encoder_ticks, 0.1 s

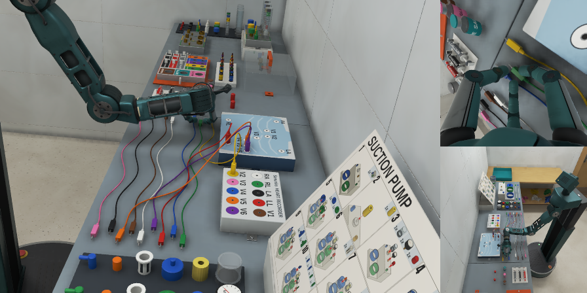R joints 10 23 81 76 -89 105, 551 112 29, 15 57 -81, -20 -78 -59, 22, tips 0 -19 152, 17 10 153, -17 10 152. Torso joints 628. Base. Camera 242 -1289 705, 23 85 -48, 97 -22 9
2163,2313,2969,2908,1032,3240,22,0,-19,152,17,10,153,-17,10,152,628,0,0,2048

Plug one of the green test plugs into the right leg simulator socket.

2161,2315,2945,2904,1032,3218,18,0,-16,152,14,9,153,-15,9,152,628,0,0,2048
